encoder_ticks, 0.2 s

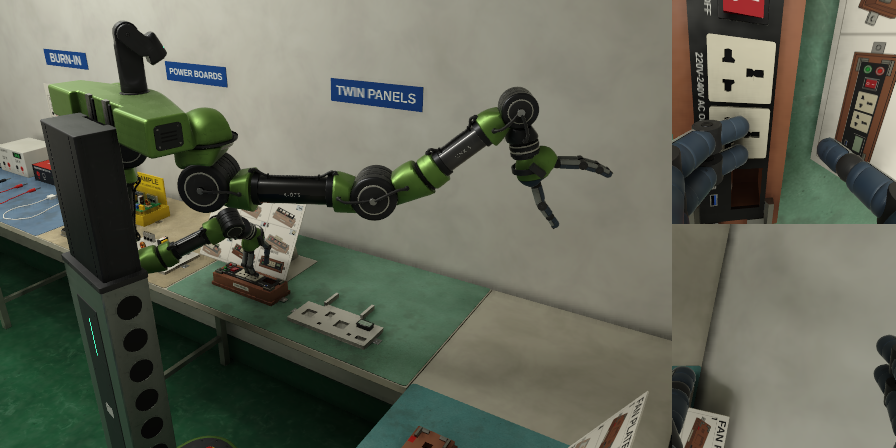R joints 50 82 48 0 -116 0, 598 -841 1366, 52 -63 -58, 37 -45 81, 126, tips 0 -75 146, 12 73 146, -12 74 147. L joints -27 -17 128 -33 -71 -140, 428 129 897, 20 5 -98, 95 24 21, 49, tips 0 33 145, 12 -33 147, -12 -33 147. Torso joints 639. Base. Camera -551 -1365 1831, 61 68 -41, 74 -67 -2
2619,2978,2598,2048,733,2049,126,0,-75,146,12,73,146,-12,74,147,1744,1860,3505,1674,1243,455,49,0,33,145,12,-33,147,-12,-33,147,639,0,0,2048

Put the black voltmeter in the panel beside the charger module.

2619,2978,2597,2048,734,2049,126,0,-75,146,12,74,146,-12,74,147,1744,1860,3505,1673,1244,456,48,0,32,145,12,-32,147,-12,-32,147,639,0,0,2048
